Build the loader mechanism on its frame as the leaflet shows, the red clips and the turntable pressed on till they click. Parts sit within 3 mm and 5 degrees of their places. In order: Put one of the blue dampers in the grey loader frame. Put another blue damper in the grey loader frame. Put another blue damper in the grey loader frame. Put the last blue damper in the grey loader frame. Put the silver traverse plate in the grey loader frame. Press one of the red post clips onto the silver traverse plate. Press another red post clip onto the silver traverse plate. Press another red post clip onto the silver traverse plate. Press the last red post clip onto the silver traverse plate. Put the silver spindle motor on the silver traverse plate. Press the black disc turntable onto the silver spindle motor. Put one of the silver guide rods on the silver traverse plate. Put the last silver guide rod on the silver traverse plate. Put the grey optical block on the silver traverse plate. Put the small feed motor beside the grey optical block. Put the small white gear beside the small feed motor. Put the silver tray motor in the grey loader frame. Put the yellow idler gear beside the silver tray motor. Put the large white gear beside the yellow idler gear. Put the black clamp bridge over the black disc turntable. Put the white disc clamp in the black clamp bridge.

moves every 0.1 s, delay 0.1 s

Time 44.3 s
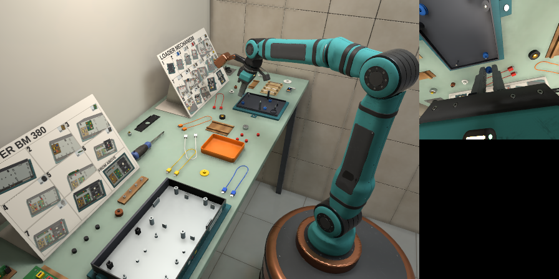C536 R535676578476597511455499411014

R528508543
R517511526
R508509513
hold
R501501501
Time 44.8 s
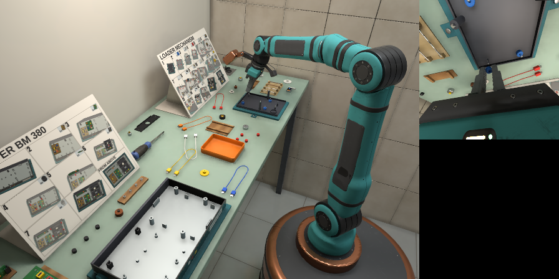C536 R544679592477597511455500411014

hold
hold
hold
hold
R499500499
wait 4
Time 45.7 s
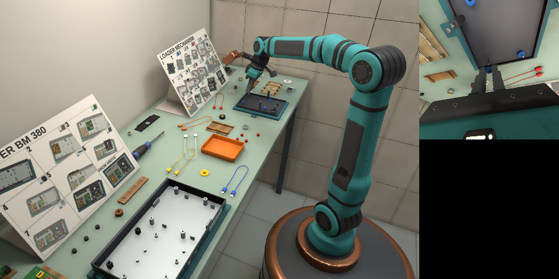C536 R543680592477597512455500411014

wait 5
R500499498
R501501498
R501504497
R502506497
R502507498
R501507498
R501507499
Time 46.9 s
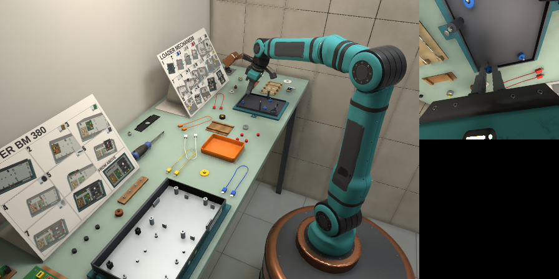C536 R544682591477597512455500411014

R500507499
R500507499
R501509499
R501511499
R501513499
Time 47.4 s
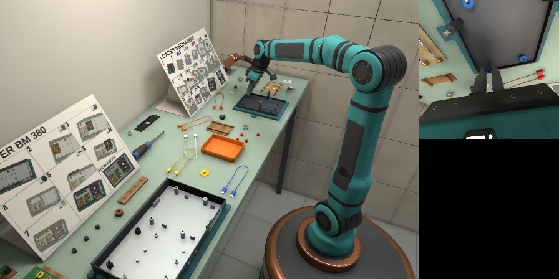C536 R544683591476596512455501411012

R501513498
R501506498
hold
hold
R501495498
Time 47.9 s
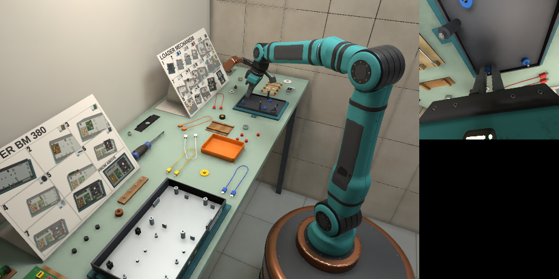C536 R544687592477596512455500411012

R501488498
R501483498
R501481498
R501485498
hold
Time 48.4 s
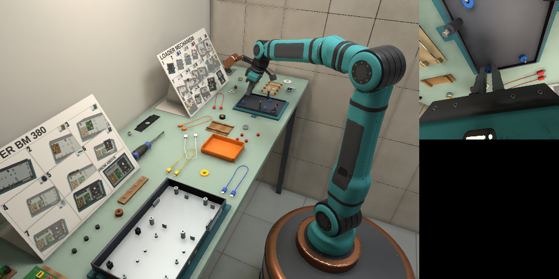C536 R544683591477597512455500411012

hold
hold
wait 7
R500501500
R499503500
R499505500
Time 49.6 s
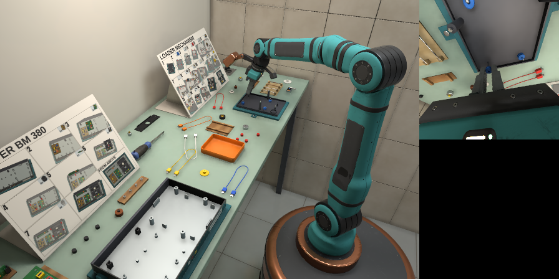C536 R544681591477597512455500411012

R499506500
R500506500
R500507500
R500508500
R500507499
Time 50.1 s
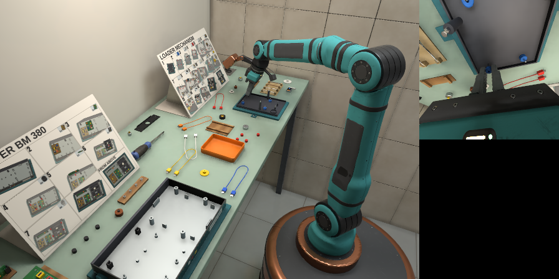C536 R543684592477597511455500411012

R500506499
R500504499
hold
hold
hold
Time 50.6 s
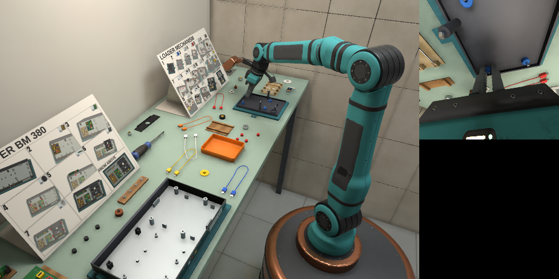C536 R543687592477597512455500411012

R500499499500500500514
R500499499500500500505
hold
hold
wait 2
R501499499500500500483
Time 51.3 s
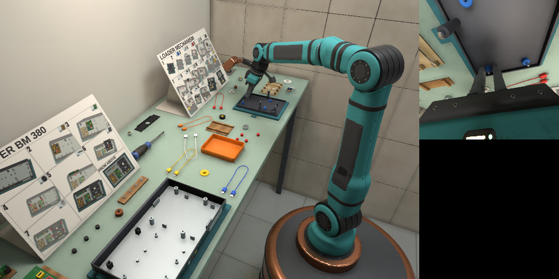C536 R543687592477597511455500411017

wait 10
R500500499
R500501499
hold
R500501500
hold
hold
R500499499
hold
hold
hold
R500499499500500500514
R500499499500500500509
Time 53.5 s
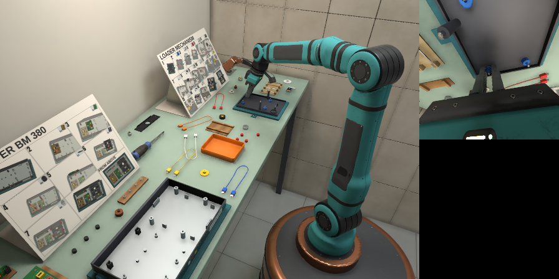C536 R544687592477597511455500411012

hold
hold
R501497500
R501492500500502500500
R500484502500506500500
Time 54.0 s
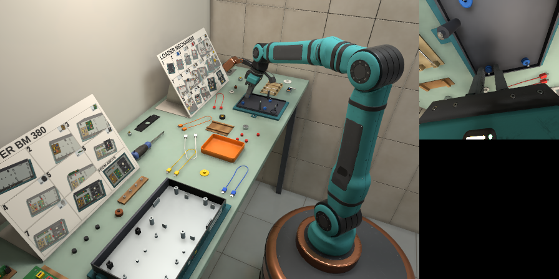C536 R543687592477597511455500411021

R499474509500517499500
R497468519499528499500
R495473532498539498500
R493482541497545498500
R493491545497548497500
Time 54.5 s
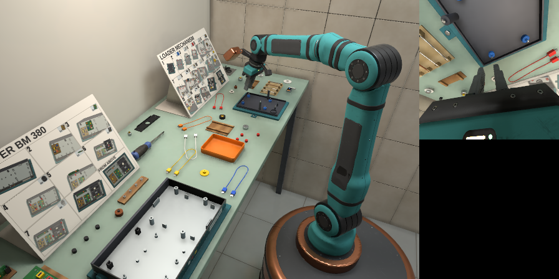C536 R543678598483597516431499428021

R493495545497550497500
R494496543497550498500
R495497542497550498500
R495498540497550499500
R496498539496550499500
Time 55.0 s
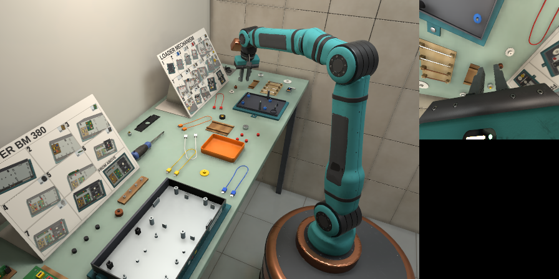C536 R540676615497598517401499485021

R495498538496550500500
R495497537497550501500
R494498536497550501500
R494497536497550502500
R493498536497550502500
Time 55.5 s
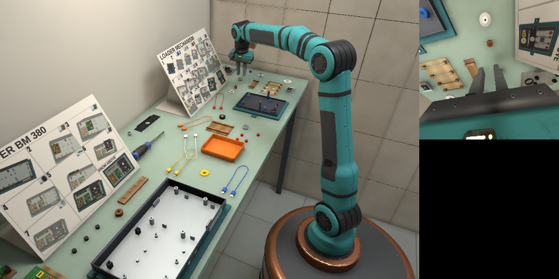C536 R537676630506599511413499550021

R492498537497550503500
R491498538497550503500
R490497539498550503500
R489497540498550503500
R487497541499550504500
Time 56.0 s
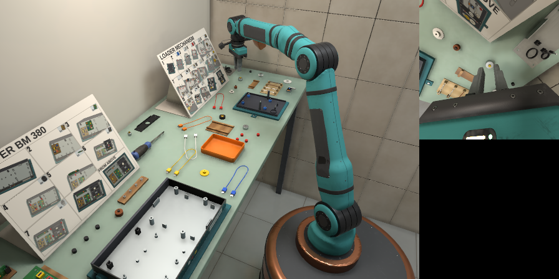C536 R534675644506600503463500593021

R484498543500550504500
R482498546500549504500
R478498547501546504500
R476499546501540503500
R475501543501527502500
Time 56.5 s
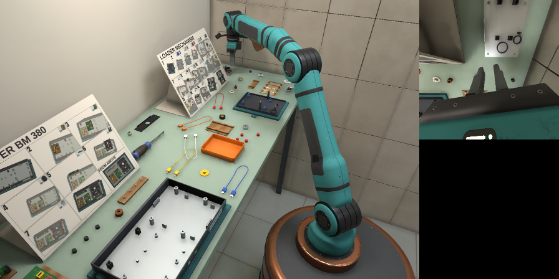C536 R527675662502600500527500596021

R477505537
R483509526
R490512514
R496508505
hold
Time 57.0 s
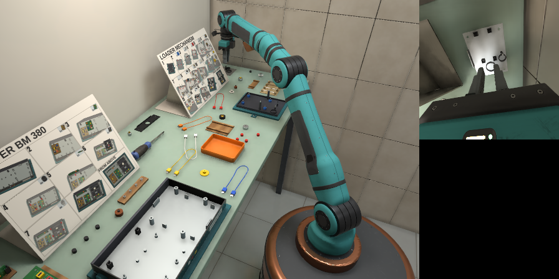C536 R520678673501600500544500590021

hold
hold
hold
hold
hold
R500498498
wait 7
R500506498500501500533
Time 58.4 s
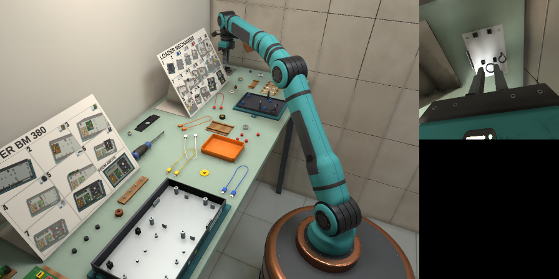C536 R520679674500600500544500590021

R500513498
R500519498
R500519499
R500517499
R500516499
